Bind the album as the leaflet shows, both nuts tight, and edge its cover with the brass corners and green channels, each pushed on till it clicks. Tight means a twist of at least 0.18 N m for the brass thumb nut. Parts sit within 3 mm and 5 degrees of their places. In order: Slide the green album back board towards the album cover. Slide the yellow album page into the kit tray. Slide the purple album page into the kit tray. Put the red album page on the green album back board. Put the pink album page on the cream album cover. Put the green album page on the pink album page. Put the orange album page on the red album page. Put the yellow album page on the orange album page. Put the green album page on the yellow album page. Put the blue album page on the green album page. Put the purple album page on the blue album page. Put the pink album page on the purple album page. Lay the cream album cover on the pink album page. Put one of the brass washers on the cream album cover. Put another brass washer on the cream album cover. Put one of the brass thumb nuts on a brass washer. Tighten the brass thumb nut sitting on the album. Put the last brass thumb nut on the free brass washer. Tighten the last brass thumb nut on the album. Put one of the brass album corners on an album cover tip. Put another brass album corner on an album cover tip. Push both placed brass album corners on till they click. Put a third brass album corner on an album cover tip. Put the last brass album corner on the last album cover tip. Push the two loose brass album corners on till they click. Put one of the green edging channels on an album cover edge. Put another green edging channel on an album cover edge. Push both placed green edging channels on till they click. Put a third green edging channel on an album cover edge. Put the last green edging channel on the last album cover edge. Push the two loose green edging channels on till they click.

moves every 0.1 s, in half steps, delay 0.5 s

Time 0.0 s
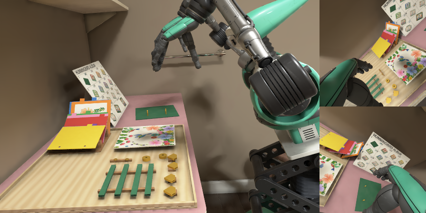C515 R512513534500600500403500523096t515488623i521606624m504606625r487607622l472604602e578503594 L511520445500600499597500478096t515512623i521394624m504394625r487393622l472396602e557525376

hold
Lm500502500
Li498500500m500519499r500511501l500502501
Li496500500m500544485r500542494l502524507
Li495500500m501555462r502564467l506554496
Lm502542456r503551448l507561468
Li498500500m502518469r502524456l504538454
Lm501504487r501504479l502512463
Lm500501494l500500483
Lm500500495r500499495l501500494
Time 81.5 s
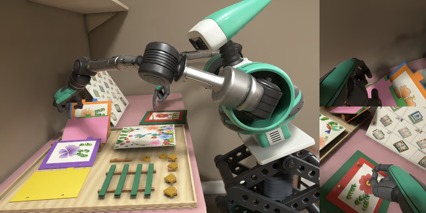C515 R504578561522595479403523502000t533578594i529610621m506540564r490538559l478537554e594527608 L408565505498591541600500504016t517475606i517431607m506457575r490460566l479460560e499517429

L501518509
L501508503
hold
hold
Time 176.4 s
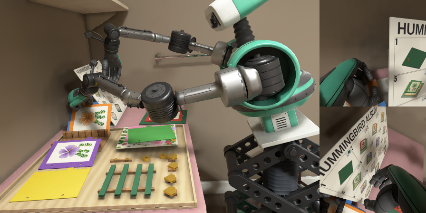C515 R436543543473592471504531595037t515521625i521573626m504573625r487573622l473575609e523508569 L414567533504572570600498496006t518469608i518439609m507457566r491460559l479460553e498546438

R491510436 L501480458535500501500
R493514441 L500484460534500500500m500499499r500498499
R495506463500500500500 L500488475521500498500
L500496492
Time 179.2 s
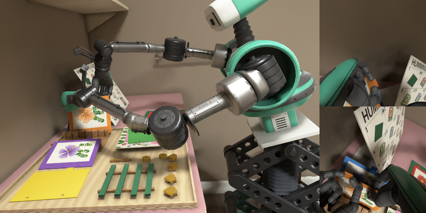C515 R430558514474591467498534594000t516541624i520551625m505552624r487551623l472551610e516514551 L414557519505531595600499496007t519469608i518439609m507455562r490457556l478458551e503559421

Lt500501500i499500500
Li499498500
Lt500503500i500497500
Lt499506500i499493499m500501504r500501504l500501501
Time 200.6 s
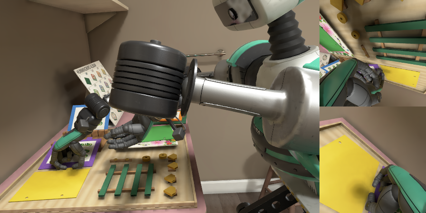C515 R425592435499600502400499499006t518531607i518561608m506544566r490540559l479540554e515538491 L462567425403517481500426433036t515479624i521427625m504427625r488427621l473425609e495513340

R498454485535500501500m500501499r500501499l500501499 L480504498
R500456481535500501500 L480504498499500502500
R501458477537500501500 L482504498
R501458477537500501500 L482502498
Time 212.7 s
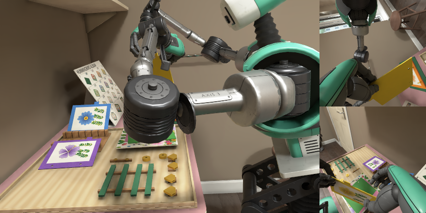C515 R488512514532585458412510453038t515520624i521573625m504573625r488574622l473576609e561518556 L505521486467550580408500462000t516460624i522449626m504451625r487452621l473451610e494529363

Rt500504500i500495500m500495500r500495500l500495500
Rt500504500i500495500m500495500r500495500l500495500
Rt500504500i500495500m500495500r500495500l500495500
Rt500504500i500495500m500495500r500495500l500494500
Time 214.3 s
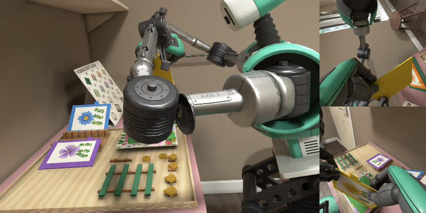C515 R492524508532585458413509452000t515539625i521553626m504552626r488552622l472552610e568524560 L505521486467550580408500462000t516461624i522449626m504451625r487452621l473451610e494529364

Rt506539477r502493497
Rm503490495
R499500502
Lt502461477m501512493r501503499
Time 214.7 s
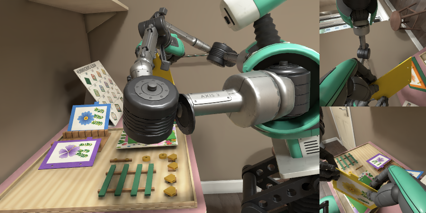C515 R492524508532585458413509451000t515540624i521551626m505551624r487549622l472549610e568524560 L505521486467550580408500462000t516461624i522449626m504451625r487453621l473451610e494529364

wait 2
Lt500479491i498514494m501506496r500501499
Lt501500500i501500500m501500500r499500500
Lt500501500i500499500m501499500r500499500l500499500
Lt500501500i500498500m501498500r500498500l500498500
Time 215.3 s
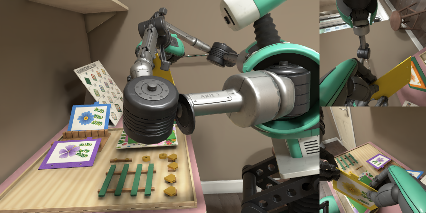C515 R492524508532585458413508451000t515540624i521550626m502550624r487549622l472548609e568524560 L505521486467550580408500462000t516461624i522449626m504451624r488453621l473451610e494529364

Rt505540476l499499500 Lt499500499i499498500m500497500r500497500l500497500
R500498500500500500500 Lt499501499i500497500m500496500r500496500l500496500
Lt499507500i500490500m500489501r500489500l499488500
Lt499514500i500486500m500486501r500484501l500482500
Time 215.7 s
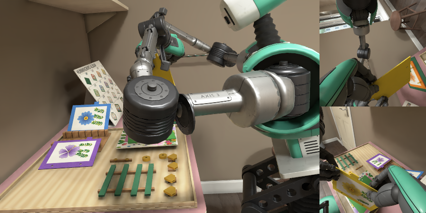C515 R492525508532585458413508451000t515540624i521551626m502550624r488549622l472548609e568524560 L505521486467550580408500462000t516463624i522448626m503451625r487453621l473451610e494529364

Ri497475487l501499499 Lt499517499i500486499m500486500r500488500l500487500
Lt499509500m500490500r500489501l500492500
Lt500501500r500493500l500494500
Rt504538477i497473486 Lt500496500
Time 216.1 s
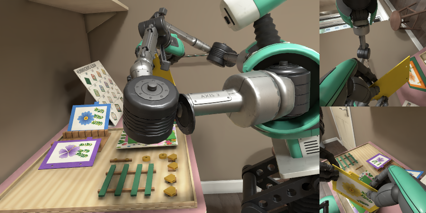C515 R492524508532585458413509451000t515540624i521551626m502550624r488548622l472548609e568524560 L505521486467550580408500462004t516465624i522446626m504447624r487449621l473447609e494529363

L502496492t500496500
L508490482
L514480469501498498500i499500500
L520472458499494496500
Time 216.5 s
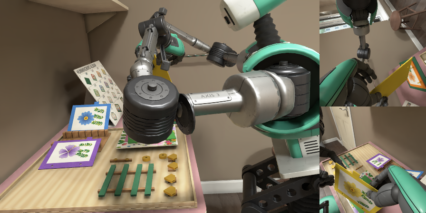C515 R492524508532585458413509451000t516541624i521552626m502549624r488547621l473547608e568524560 L505521486467550580408500462033t515480624i522432625m504433625r487435621l472432610e494529363

R503500505499504497500 L515478471497488489500
R506504514496510492500 L501494503496478480500
R508508528493516487500 L489504528495472475500
R510510541491524482500 L485506535495472475500e497470518
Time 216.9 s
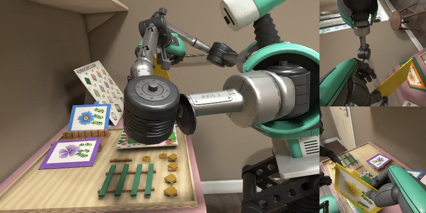C515 R492524508532585458413509451000t516540624i521552626m502549624r488547621l473547608e568524560 L506520483467550580408500462031t515477624i522430625m504430625r487430621l472427610e495529360

R512508548490528480500 L485500535495472475500e496466520
R512504548490530478500t503538477i497472485m503490494r501496498 L487494536495472475500e494466525
R513502546490530478500 L485492535495470475500e495464530
R512496548490530478500 L483488534495470475500
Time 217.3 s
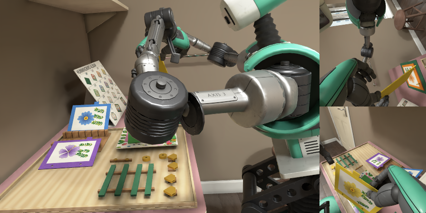C515 R493525510533583455411511455000t516540624i521552626m502549624r488547621l473547608e570525561 L507517480463556574414509451031t515476624i521430625m504430625r487430621l472427610e496525359

R514494548488530477500 L485486535495472475500
R515490547488530479500 L485484535495472475500
R515488547490530480500 L485482535495470475500
R515488547490530478500 L485484535495470475500
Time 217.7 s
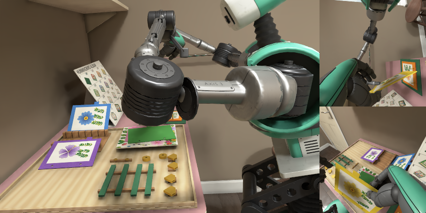C515 R495526519534574442406522473000t516540624i521552626m502549624r488547621l473547608e577526563 L504518487460566563429521433031t515476624i521430625m504430625r487430621l472427610e495517364

R513488546490530478500 L483486534497472476500
R515490547490530478500 L482490536495472475500
R515494547490530480500 L482492536495472475500
R515498547490530480500 L483498534495470475500e508470540
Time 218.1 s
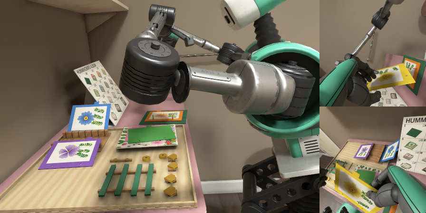C515 R498524529530563428407535492000t515540624i521552626m502549624r488547621l473547608e582526565 L500515494461576551449529419031t515476624i521430625m504430625r487430621l472427610e494510372

R515502547488530477500 L483506534495470475500
R515506545488528477500 L483512534495472475500
R515514545490528480500 L483520534497472476500
R515524545490530480500e529498503 L483530534495470475500
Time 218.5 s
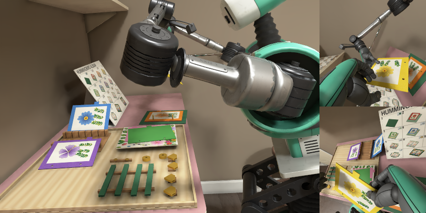C515 R500522538523554419413548507000t515540624i521552626m502549624r488547621l473547608e585525565 L497513501465584541471532410031t515476624i521430625m504430625r487430621l472427610e495505379

R517532545490530478500 L482540536495472475500
R517540545490530478500 L482550536495472477500
R515552545490530478500 L481566534495472477500
R515560545490530480500t502538477r500497498 L479572533495472475500
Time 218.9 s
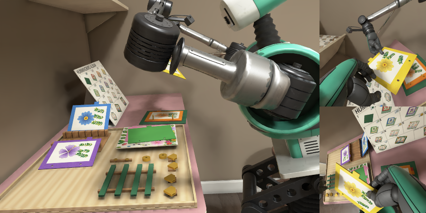C515 R503523548510542410426564522000t515540624i521552626m502549624r488547621l473547608e591526566 L493516509475592530500531405031t515476624i521430625m504430625r487430621l472427610e496500390

R515570545490530480500 L479584533495470475500e500522540
R516580543490530478500 L481594534495470475500e501528544
R516590543490530478500 L483600534495472477500e501536544
R516598543490528480500 L482604532496474478500e501540544
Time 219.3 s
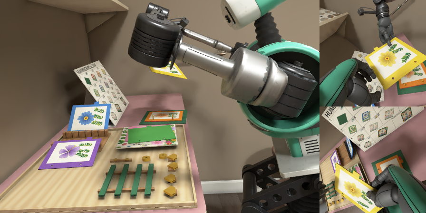C515 R506529557498535407441575530000t515540624i521552626m502549624r488547621l473547608e596526566 L490524515485596522523525406031t515476624i521430625m504430625r487430621l472427610e497501398

R517598541490528480500 L482604530496476480500e504542541
R516602536491526481500 L483606526496476480500e504554541
R513588531492522485500 L489584522497482484500e504556535
R508560521495516490500 L494544511499490491500e501538517
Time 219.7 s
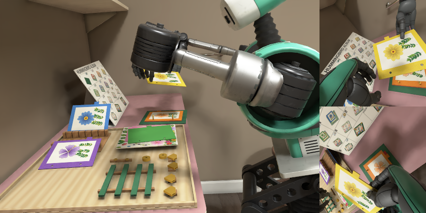C515 R508543567481529406461585534000t515540624i521552626m502549624r487547621l473547608e602529566 L487542523499599517546515413031t515476624i521430625m504430625r487430621l472427610e497506407

R505530510498508493500 L497512503e499520502
L499500497
Rt501538477i497471484r501497499
hold
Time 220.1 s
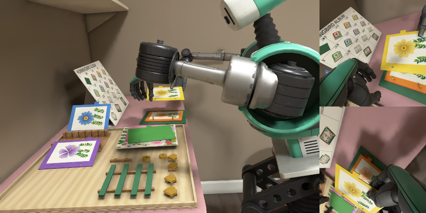C515 R511568576465525410483593533000t515540624i521552626m502549624r487547621l473547608e606532565 L483567530514598514565501424031t515476624i521430625m504430625r487430621l472427610e498519418

hold
R497502482504504501500
R497502461508506502500
R498502453510506503500
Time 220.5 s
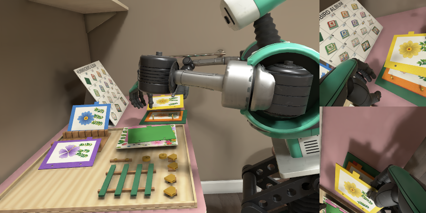C515 R512574579461525411489594531000t515540624i521552626m502549624r487547621l473547608e605532566 L483570530516598514567500425031t515476624i521430625m504430625r487430621l472427610e498521419

R499502458510506503500
R500502473506504502500
hold
R500500500
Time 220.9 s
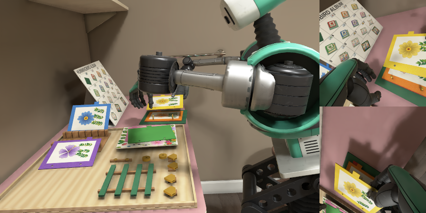C515 R511574576460527412489594534000t515540624i521552626m502549624r488547621l473547608e609531565 L483571531516598514566500425031t515476624i521430625m504430625r487430621l472427610e498521419

hold
hold
R500502500500498500500
R500504500
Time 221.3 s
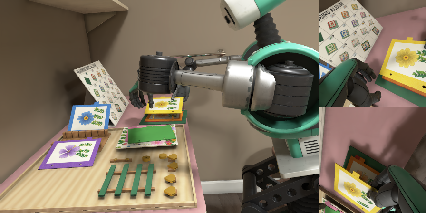C515 R511575569456531415489591539000t515540624i521552626m502549624r488547621l473547608e614530564 L483570530516598514566500425031t515476624i521430625m504430625r487430621l472427610e498521419

R500506500
R500508500
R502510501
R502508501
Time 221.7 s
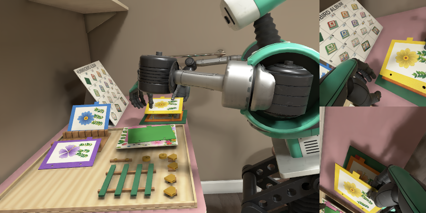C515 R511575569457531415489591539000t515540624i521552626m502549624r488547621l473547608e613530564 L483570530516598514566500425031t515476624i521430625m504430625r487430621l472427610e498521419

R500504500
hold
hold
hold
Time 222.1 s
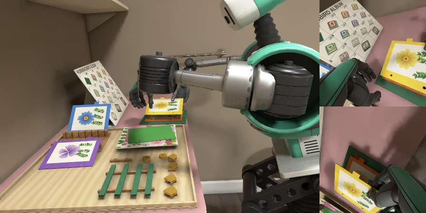C515 R511576569457531415488591539000t515540624i521552626m502549624r488547621l473547608e613530564 L483570530516598514566500425031t515476624i521430625m504430625r487430621l472427610e498521419

Rt499521491i498484493m502494497r500498499
R502500501t499500500i500499500m500499500r500499500
Rt500499500i499501500m500501500r500501500l500501500
Rt500500499i498503500m499502499r500502500l500502500
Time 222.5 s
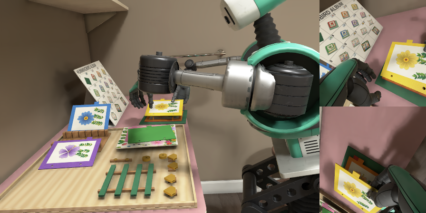C515 R511578570457531415488591539000t515540624i521552626m502549624r488547621l473547608e613531564 L483570530516598514566500425031t515476624i521430625m504430625r487430621l472427610e498521419

Rt500500499i500506501m500503499r500503500l500503500
Rt500500499i500506501r500503500l499503500
Rt500493500i500514499m500510501r500511500l499512501
Rt500491500i500513497m501510501
Rt500494500i499509497m501508501r500509500l500511501
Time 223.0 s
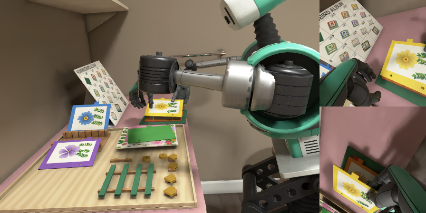C515 R511578570457531415488591539000t515537625i522552626m502550625r487548622l473547608e613531564 L483570530516598514566500425031t515476624i521430625m504430625r487430621l472427610e498521419

Rt500500501i500503500m502504501r500505500l500507500
Rt500502500i500499501
Rt500502500i500498501l500502500
R501498503i500498500
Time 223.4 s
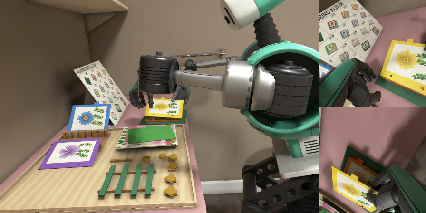C515 R511578570457531415488591539009t515533624i521559627m502557624r487556622l472555609e613531564 L483570530516598514566500425031t515476624i521430625m504430625r487430621l472427610e498521419

R506498506
R515498517
R527500534
R535496542
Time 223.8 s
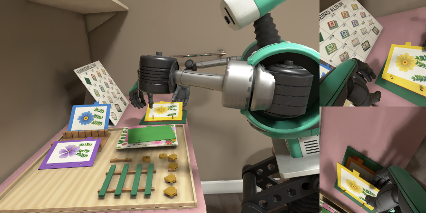C515 R511578570457531415488591539018t515530625i521565625m504563625r487562622l472564609e613531564 L483570530516598514566500425031t515476624i521430625m504430625r487430621l472427610e498521419

R539490542
R538472531
R534446513500498500500
R523442501
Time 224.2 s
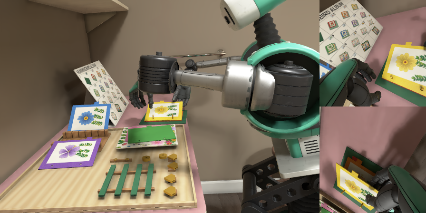C515 R513578572457531415488591539016t515531624i521563625m504563625r487563622l472565609e614530564 L483570530516598514566500425031t515476624i521430625m504430625r487430621l472427610e498521419

R511468497
hold
hold
hold
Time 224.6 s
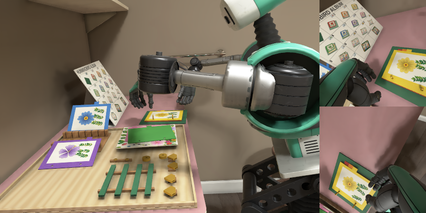C515 R521575580457531415488591539016t515531624i521563625m504563625r487563622l472565609e616529563 L483570531516598514566500425031t515476624i521430625m504430625r487430621l472427610e498521419

B496499500
B486496501
B472493502
B459490502
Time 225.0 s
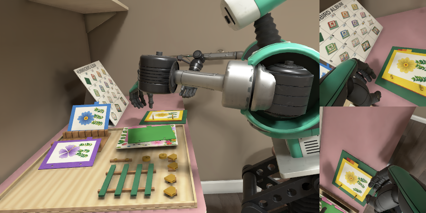C515 R524568580458531415488591539016t515531624i521563625m504563625r487563622l472565609e619528563 L483570530516598514566500425031t515476624i521430625m504430625r487430621l472427610e498521419

B450487503
B445486503
B445486503
B449487503
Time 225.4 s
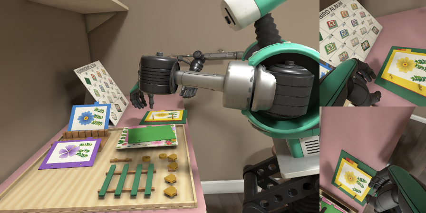C515 R525568580458531415489592539016t515531624i521563625m504563625r487563622l472565609e621528563 L484571530516598514567499425031t515476624i521430625m504430625r487430621l472427610e500521419

B457489503
B469493502
B484496501
hold
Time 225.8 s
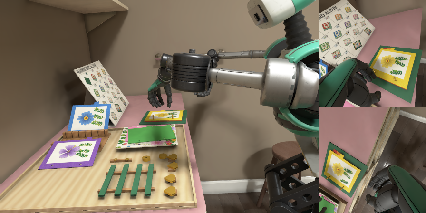C515 R549568578459531414488591539016t515531624i521563625m504563625r487563622l472565609e647528561 L509570528516598514567500426031t515476624i521430625m504430625r487430621l472427610e527521416

hold
hold
R504496499500500500500
R504496499
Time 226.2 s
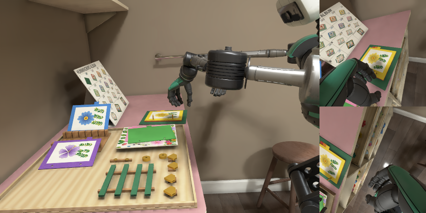C515 R565567576459530414487591538016t515531624i521563625m504563625r487563622l472565609e660528561 L525570526515598514568500426031t515476624i521430625m504430625r487430621l472427610e541521415

hold
hold
hold
hold
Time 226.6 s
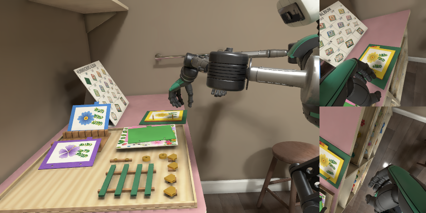C515 R564568576459531414488591538016t515531624i521563625m504563625r487563622l472565609e660528561 L524571526516598514568500426031t515476624i521430625m504430625r487430621l472427610e541521415

hold
Rt500497501i500503501m500498499
Rt500487503i499515503m500489490r501494496l501498499
Rt500472502i497531502m501480472r502481481l505485492
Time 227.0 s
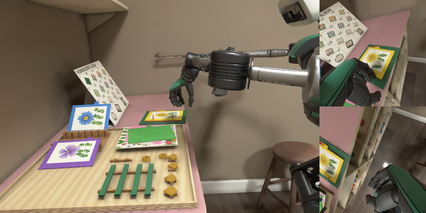C515 R564568576459531414488592538016t515531624i521563625m504563625r487563622l472565609e660528561 L525570526516598514568500426031t515476624i521430625m504430625r487430621l472427610e541521415

Rt500464499i495536498m502485460r503475459l508474475
Rt500469496i495527495m502493462r501485457l506477457
Rm501500478r500497467l502490463
Rm500500491r500502484
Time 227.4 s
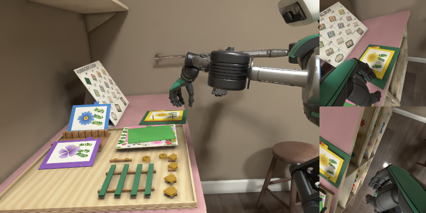C515 R564568576459531414488592538018t515530625i521565626m504562625r487563621l472565609e660528561 L525570526516598514568500426031t515476624i521430625m504430625r487430621l472427610e541521415

Rm500500497r500502494l500502492
Rr501500498
Rr500500499
Rr500500499l500500499
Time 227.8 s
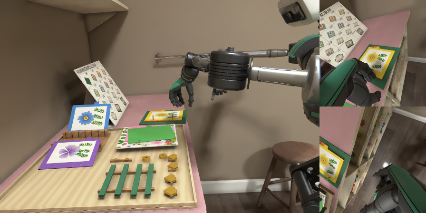C515 R564568576459531414488592538065t515492624i516602625m506544580r490538577l480537575e660528561 L525570526516598514568500426031t515476624i521430625m504430625r487430621l472427610e541521415

Rl500500499
hold
Rt500503501i500499500 Lt500501500i500499500m500498500r500498500l500499500
Rt500511502i500494501 L502494494494506506500t500503500i500497500m500497500r500497500l500498500
Rt500515501i500489501 L502488488485514514500e503496509
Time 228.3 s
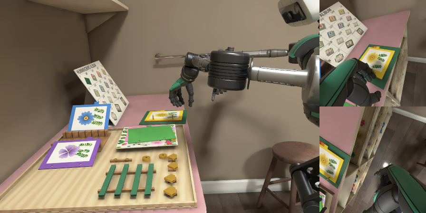C515 R564568576459531414488592538071t515488623i515604624m506544574r490540566l479539560e660528561 L525570526516598514568500426031t515476624i521430625m504430625r487430621l472427610e541521415

Rt500513499i500491500 L503484482478520518500e505496510
Rt500510494 L502484480475522519500e507488511
Rt500510488i500493491 L502482482474522521500
Rt501511484i500491485 L503484482476522522500
R487496488505492504500t501510487i501490483 L504488480476522522500
R466492468517482507500t501511493i501491489 L504488480474522521500
